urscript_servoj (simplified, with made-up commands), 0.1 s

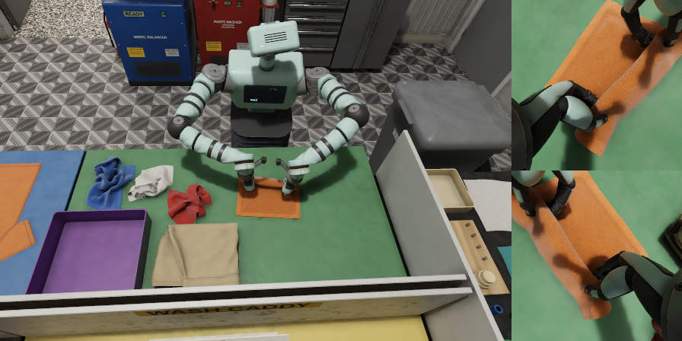R joints 93 45 -76 93 123 -96 92, 486 -57 841, -65 4 -76, 76 11 -64, 9, tips 13 29 105, 18 51 105, 4 51 105. L joints 112 48 -106 91 134 -73 67, 497 93 839, -65 4 -76, -74 20 65, 8, tips 13 -31 103, 18 -51 104, 3 -52 104. Torso joints 161. Base. Camera 1215 -96 1953, -58 5 -81, 1 100 5
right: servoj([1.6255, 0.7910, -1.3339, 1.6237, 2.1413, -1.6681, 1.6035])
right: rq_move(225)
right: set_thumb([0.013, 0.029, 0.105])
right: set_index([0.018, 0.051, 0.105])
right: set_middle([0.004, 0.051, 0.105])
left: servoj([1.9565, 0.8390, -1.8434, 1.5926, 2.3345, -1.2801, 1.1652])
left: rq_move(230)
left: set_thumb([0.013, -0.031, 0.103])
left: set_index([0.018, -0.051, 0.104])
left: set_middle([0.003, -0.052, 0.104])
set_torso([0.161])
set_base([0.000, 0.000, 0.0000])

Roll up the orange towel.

right: servoj([1.6252, 0.7899, -1.3354, 1.6286, 2.1414, -1.6664, 1.6085])
right: rq_move(234)
right: set_thumb([0.013, 0.031, 0.104])
right: set_index([0.018, 0.049, 0.105])
right: set_middle([0.003, 0.050, 0.104])
left: servoj([1.9554, 0.8410, -1.8438, 1.5964, 2.3347, -1.2801, 1.1661])
left: rq_move(255)
left: set_thumb([0.014, -0.037, 0.101])
left: set_index([0.017, -0.048, 0.103])
left: set_middle([0.003, -0.051, 0.103])
set_base([0.003, 0.000, 0.0000])
